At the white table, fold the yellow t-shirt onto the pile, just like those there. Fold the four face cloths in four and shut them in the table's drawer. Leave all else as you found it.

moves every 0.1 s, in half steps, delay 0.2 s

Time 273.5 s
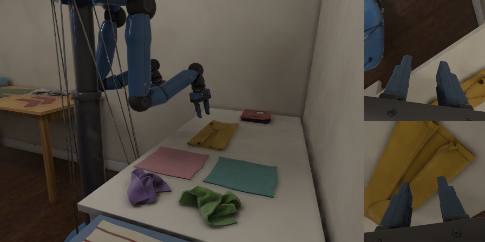C516 R530583566522597511413525456038e458554514 L472583637522597511587475543037e388551604

R529520485493476506500 L552522431490476502503
R531522481492474507500 L558522428488474503500
R531522481490472507503 L558522428486474502500
R531522481490472507500 L556522427486474502500
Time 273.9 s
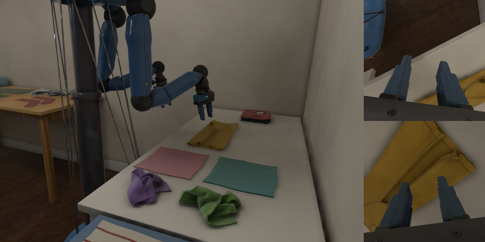C516 R535587563517598509421519442038e461554517 L482587624519598508579480558037e395553611

R528522482491474505504 L556522427486474502504
R528522482491474505500 L556520427488474503500
R528520482490474507500 L556520427488472501505
R528520482490474507500 L556522427487472500500
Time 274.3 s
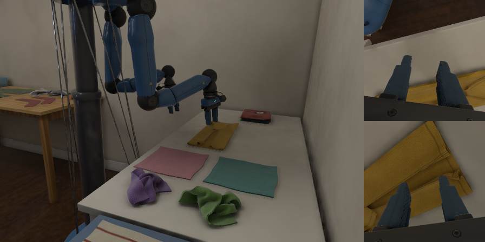C516 R542593559510599505434511425042e467554520 L494593608515599502566488575039e408554613

R529522480491474505500 L558522428486474502500
R531522481491472505500 L558520428486474502500
R523526484494476504500 L549526428488478501500
R512536488497486501500 L536536426494486499500
